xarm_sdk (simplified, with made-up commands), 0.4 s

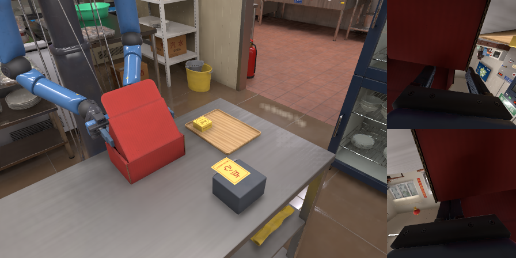R 493 -105 115, 100 -3 -9, 4 100 3, 6. L 489 94 116, 100 3 -9, -3 100 -3, 72. Base. Camera 1197 -325 635, -64 51 -58, 64 77 -3
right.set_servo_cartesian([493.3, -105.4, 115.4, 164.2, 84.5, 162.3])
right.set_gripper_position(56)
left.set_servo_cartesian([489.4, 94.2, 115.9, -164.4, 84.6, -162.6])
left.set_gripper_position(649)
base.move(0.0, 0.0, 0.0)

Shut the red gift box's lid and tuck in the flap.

right.set_servo_cartesian([493.2, -105.3, 115.5, 163.5, 84.8, 161.5])
right.set_gripper_position(0)
left.set_servo_cartesian([438.0, 88.5, 139.9, -214.8, 79.8, -216.9])
base.move(0.0, 0.1, 0.0)
